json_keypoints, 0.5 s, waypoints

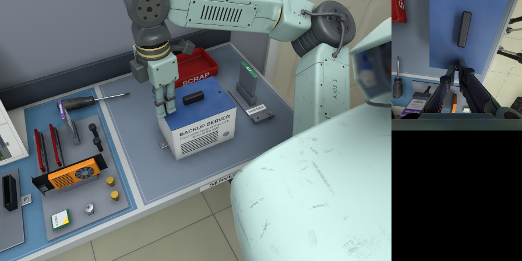R 574 134 133, 0 0 -100, -99 -15 0, 8. Camera 104 249 611, 60 -24 -77, -42 -91 -4
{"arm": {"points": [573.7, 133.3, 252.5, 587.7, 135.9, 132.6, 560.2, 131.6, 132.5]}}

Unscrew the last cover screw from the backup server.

{"arm": {"points": [568.9, 128.0, 253.6, 570.5, 138.3, 133.7, 566.8, 118.6, 133.6]}}
